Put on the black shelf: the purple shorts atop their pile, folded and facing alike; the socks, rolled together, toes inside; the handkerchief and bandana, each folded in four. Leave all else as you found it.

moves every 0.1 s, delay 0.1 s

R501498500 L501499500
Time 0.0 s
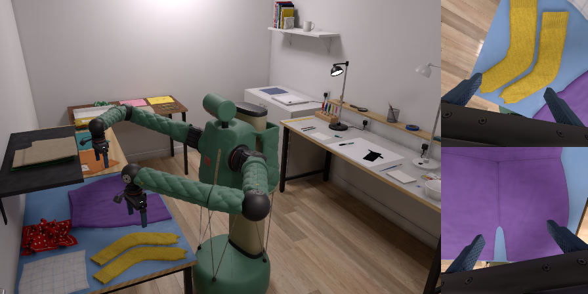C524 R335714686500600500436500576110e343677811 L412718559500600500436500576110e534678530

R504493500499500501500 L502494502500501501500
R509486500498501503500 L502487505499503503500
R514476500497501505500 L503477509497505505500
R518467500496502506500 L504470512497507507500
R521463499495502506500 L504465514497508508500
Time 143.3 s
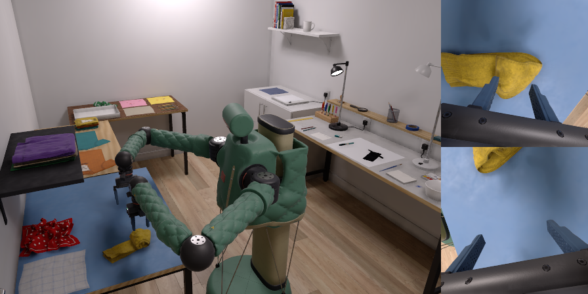C524 R384742632511595471406501466110e381705773 L408747585495600497587506549055e483696485

L508505503499509502500
L507507502499509502500
L506508501499509502500
L504510501499508502500
L504512501499507503500
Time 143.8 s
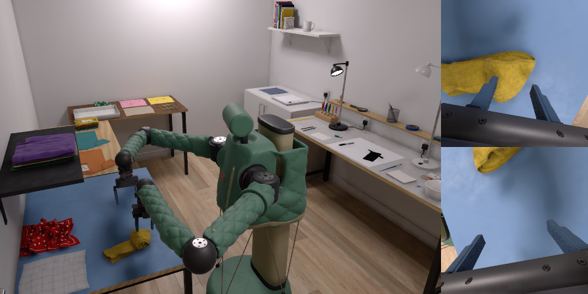C524 R384742632511595471406501466110e381705773 L411751587491600496593510534058e485699483

L503517501499504503500
L502521500500501503500e500512498
L501519500500500502500
L502513499
L502506500
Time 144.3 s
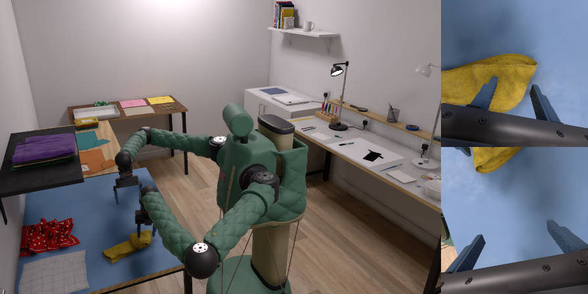C524 R384742632511595471406501466110e381704773 L412761587486599496595514528058e486703483

L501501500
hold
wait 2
L501500500
L501501500
hold
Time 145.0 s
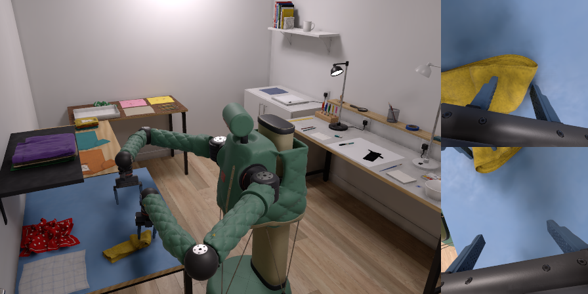C524 R384742632511595471406501466110e381705773 L412762587486599496595515528058e486704483

L501500499
L501501499
L501501500500500500487
hold
hold
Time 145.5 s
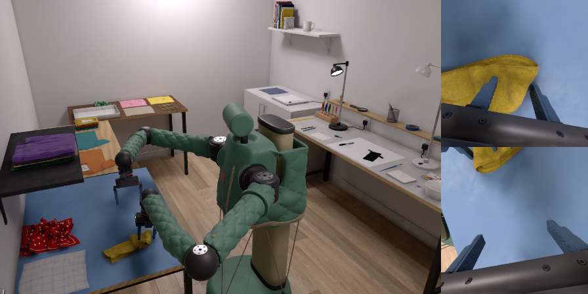C524 R384742632511595471406501466110e381705773 L412763587486599496595515528058e486705483

hold
hold
L501501499
L501501499500500500490
L502501500500500500490
L502502500500500500497
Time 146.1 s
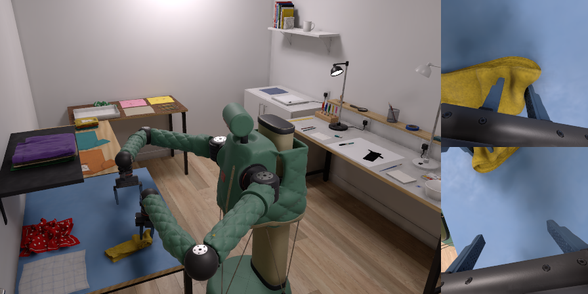C524 R384742632511595471406501466110e381705773 L411763587485599495595515528035e486705483

hold
L502501500501500499497
hold
L501502499500500499490
L501502499500500499490
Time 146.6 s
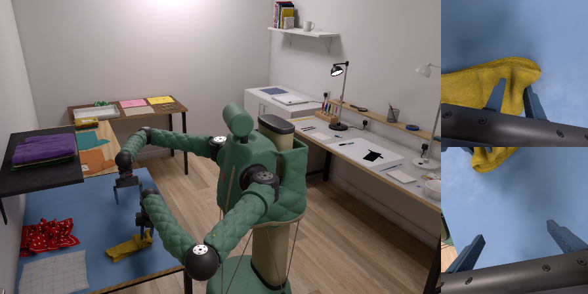C524 R384742632511595471406501466110e381705773 L412763587485599496595515528031e486705483

L502502500500500499497
hold
hold
hold
L502502500501500500490
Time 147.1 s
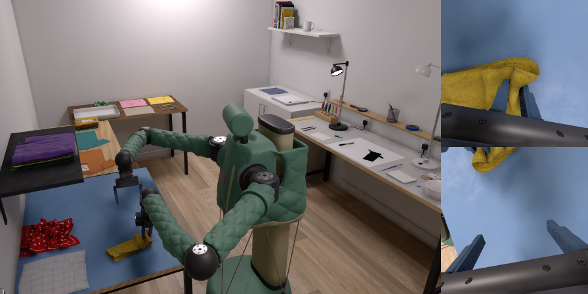C524 R384742632511595471406501466110e381705773 L412763587486599495595515528019e486705483

hold
L501502499500500500497
L501501499
hold
L501502500
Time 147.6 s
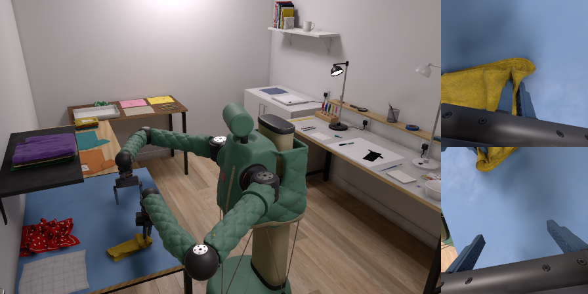C524 R384742632511595471406501466110e381705773 L412763587485599495595516528008e486705483

hold
hold
hold
hold
L501501499
hold
hold
hold
L501502500
hold
hold
hold
hold
L501501499
hold
hold
L501502500
hold
hold
L501501499
hold
hold
hold
hold
L501502500
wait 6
L501501499
hold
hold
hold
hold
L501502500
hold
hold
hold
hold
L501501499
hold
hold
hold
hold
L501502500
hold
hold
hold
hold
L501501499
hold
hold
L501498500501499497500
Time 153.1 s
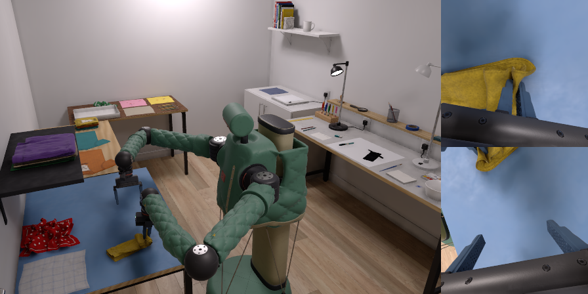C524 R384742632511595471406501466110e381705773 L412763587485599495595516528008e486705483

L501494500502498495500
L500489499503498493500
L500486499503498491500
L499485499504497490500
L498485498504496490500
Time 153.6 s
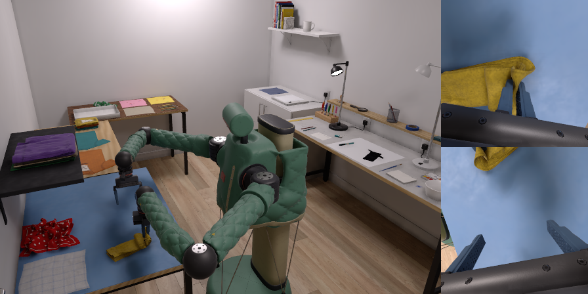C524 R384742632511595471406501466110e381705773 L411759587496600499595505531008e485703484

L497486497504496490500
L497487497504496490500
L496488496504495491500
L495488495504495491500
L495490495504496490500
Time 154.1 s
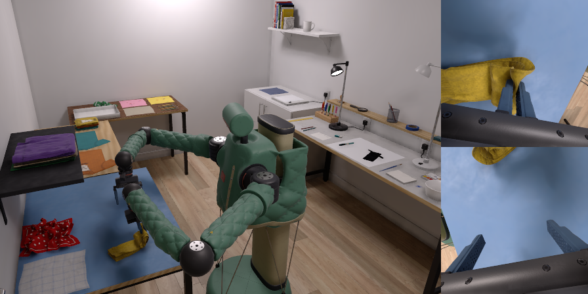C524 R384742632511595471406501466110e381704773 L409752585514599507591485538008e482702485

L495492495504496490500
L494495495504496491500
L494497495504496491500
L494498494504495491500e494506504
L493498494505495491500e494506504
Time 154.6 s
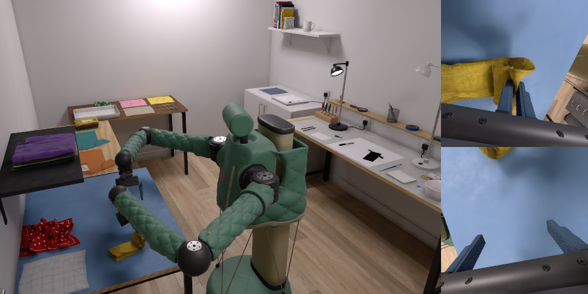C524 R384742632511595471406501466110e381704773 L406749583530594516584466543008e480703487

L493498493505496491500e494508504
L493500493505496491500e494510504
L493498493505496492500
L493499492505496491500
L493499492506496491500
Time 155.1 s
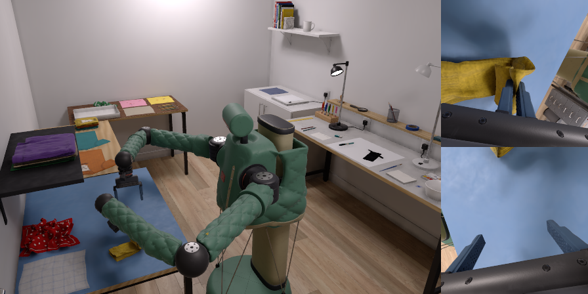C524 R384742632511595471406501466110e381705773 L401749579543586527573449545008e478706488

L492499492506496491500
L492500492506496492500
L492502492506496492500
L492504492506496492500
L493505492506496492500
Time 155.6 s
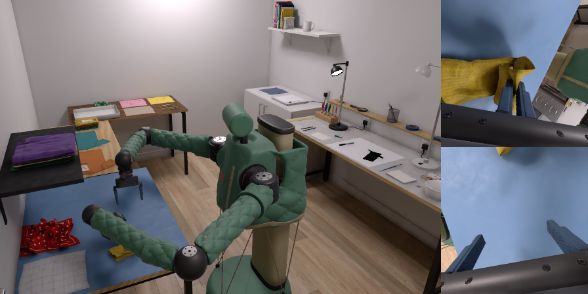C524 R384742632511595471406501466110e381705773 L396749575554574540560433543008e476711489

L493507492506496492500
L492508492506496492500e492511507
L494507493505497493500e492510507
L496504495504498495500
L499501497
